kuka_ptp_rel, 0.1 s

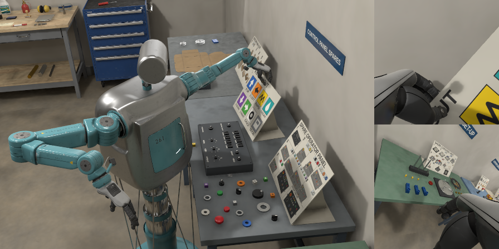R joints 75 116 -68 140 82 -55 31, 308 -417 319, 0 0 -100, 100 0 0, 96, tips 15 -12 123, 21 106 124, 4 106 125. L joints -46 56 90 54 76 -66 -35, 94 852 251, 11 8 -99, -74 -66 -14, 1, tips 17 -42 123, 23 -60 124, 6 -55 126. Torso joints 416. Base. Camera 1179 -1004 1304, -58 62 -53, 76 65 -6

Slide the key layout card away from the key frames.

L: PTP_REL {A1 0.03, A2 0.03, A3 -0.03, A4 -0.05, A5 -0.01, A6 0.01, A7 -0.01}
L: GRIP(2.6)
L: SET_thumb({thumb_x 0.0, thumb_y 1.0, thumb_z 0.5})
L: SET_middle({middle_x 0.2, middle_y -1.5, middle_z 0.5})
